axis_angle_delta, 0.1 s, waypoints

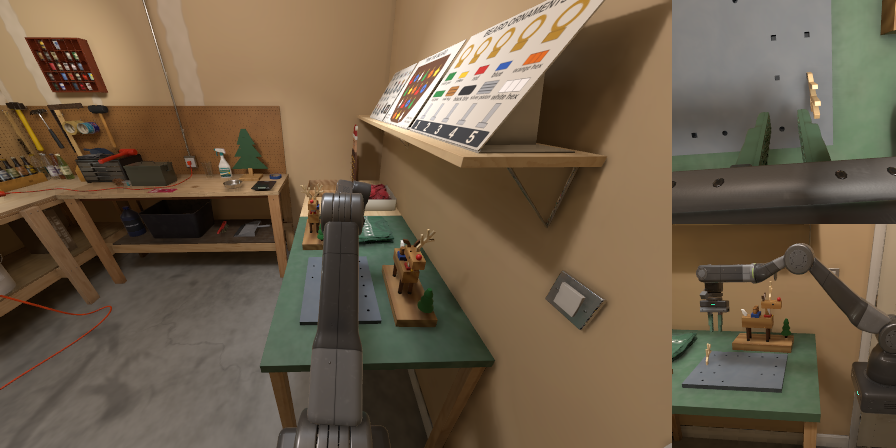R 758 -72 170, -1 19 -98, 100 1 -1, 26. Base. Camera -76 -2 693, 88 -2 -47, -2 -100 0

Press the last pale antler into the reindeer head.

position: 4.0 2.7 -2.8; rotation: 0.99 -0.11 0.00 4.5
base: 0.0 0.0 0.0
